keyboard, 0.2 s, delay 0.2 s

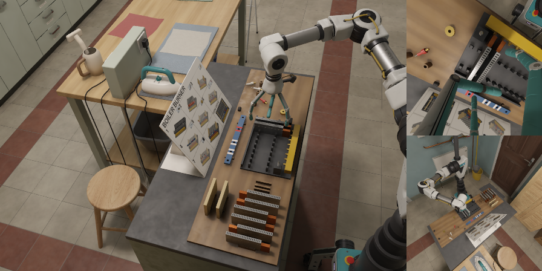R 200 1095 1087, 2 100 4, -32 4 -95, 133, tips 0 53 154, 72 41 200, -72 41 200. Base. Camera 1202, -6 74 67, 100 7 0

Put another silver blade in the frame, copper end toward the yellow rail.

> a15 r41 s5 i4 e2 j6 x1
